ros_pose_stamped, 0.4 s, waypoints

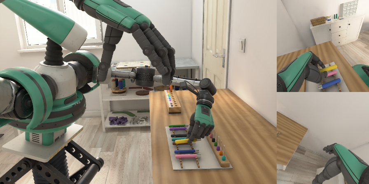R 482 -388 434, 0 0 -100, 100 0 0, 96, tips 15 -12 123, 21 106 124, 4 106 125, -13 107 122, -28 104 102. L 549 62 90, -40 -16 -90, -27 96 -5, 2, tips 15 -35 124, 16 -59 125, 7 -44 67, -9 -40 59, -21 -40 53. Base. Camera 600 -780 522, -26 92 -28, 97 26 -5
right_pose: {position: {x: 0.4824, y: -0.3878, z: 0.4339}, orientation: {x: -0.707, y: -0.708, z: 0.000, w: 0.000}}
right_gripper: {position: 0.0960}
right_thumb: {thumb_x: 0.0149, thumb_y: -0.0120, thumb_z: 0.1231}
right_index: {index_x: 0.0211, index_y: 0.1056, index_z: 0.1242}
right_middle: {middle_x: 0.0039, middle_y: 0.1063, middle_z: 0.1253}
right_ring: {ring_x: -0.0126, ring_y: 0.1067, ring_z: 0.1216}
right_little: {little_x: -0.0282, little_y: 0.1044, little_z: 0.1022}
left_pose: {position: {x: 0.5493, y: 0.0621, z: 0.0896}, orientation: {x: 0.129, y: -0.967, z: 0.053, w: 0.214}}
left_gripper: {position: 0.0017}
left_thumb: {thumb_x: 0.0149, thumb_y: -0.0348, thumb_z: 0.1241}
left_index: {index_x: 0.0156, index_y: -0.0591, index_z: 0.1254}
left_middle: {middle_x: 0.0066, middle_y: -0.0439, middle_z: 0.0666}
left_ring: {ring_x: -0.0094, ring_y: -0.0402, ring_z: 0.0586}
left_little: {little_x: -0.0208, little_y: -0.0397, little_z: 0.0528}
base: {forward: 0.0000, left: 0.0000, turn_left: 0.000}

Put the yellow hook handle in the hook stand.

right_pose: {position: {x: 0.4820, y: -0.3874, z: 0.4344}, orientation: {x: -0.707, y: -0.708, z: 0.000, w: 0.000}}
left_pose: {position: {x: 0.5273, y: 0.1630, z: 0.1082}, orientation: {x: 0.192, y: -0.971, z: 0.007, w: 0.143}}
left_gripper: {position: 0.0000}
left_thumb: {thumb_x: 0.0160, thumb_y: -0.0426, thumb_z: 0.1217}
left_index: {index_x: 0.0167, index_y: -0.0511, index_z: 0.1230}
left_middle: {middle_x: 0.0066, middle_y: -0.0439, middle_z: 0.0639}
left_ring: {ring_x: -0.0100, ring_y: -0.0408, ring_z: 0.0574}
left_little: {little_x: -0.0209, little_y: -0.0407, little_z: 0.0516}
base: {forward: -0.0001, left: 0.0000, turn_left: 0.000}
